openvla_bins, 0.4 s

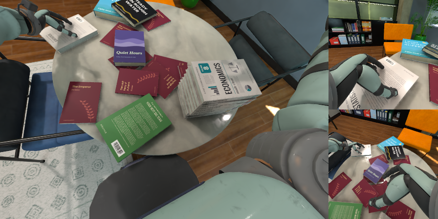R 24 -255 205, -49 73 48, -32 -66 68, 41, tips 13 3 104, 13 75 105, 5 37 63. L -367 -320 454, 54 -5 84, 48 84 -26, 40, tips 13 -3 104, 14 -75 105, 5 -37 62. Base. Head -24 49. Camera 1137, 14 -35 -92

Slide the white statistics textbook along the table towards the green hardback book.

128 128 128 128 128 128 131 128 128 128 128 128 128 128 128 128 128 128 130 129 128 130 130 128 128 128 128 127 128 128 128 128 128 128 128 128 128
